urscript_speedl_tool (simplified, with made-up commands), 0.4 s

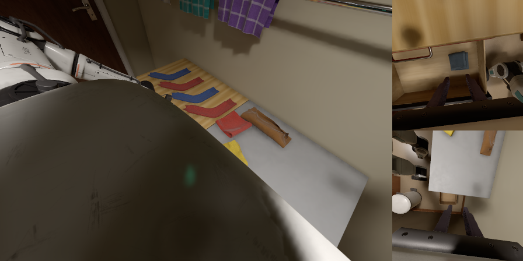R 475 265 -43, 10 99 9, 77 -14 63, 34. L -202 583 404, -4 100 -3, 64 1 -77, 50. Base. Head 50 55. Camera 1297, 0 82 57, 100 0 0

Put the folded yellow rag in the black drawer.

right: speedl(in_tool([0.000, 0.000, 0.000, 0.00, 0.00, 0.00]), a=5)
right: rq_move(187)
left: speedl(in_tool([0.005, 0.012, -0.190, 0.00, -0.19, 0.08]), a=5)
left: rq_move(155)
set_base([0.000, 0.000, 0.000])
set_head([0.00, 0.00])
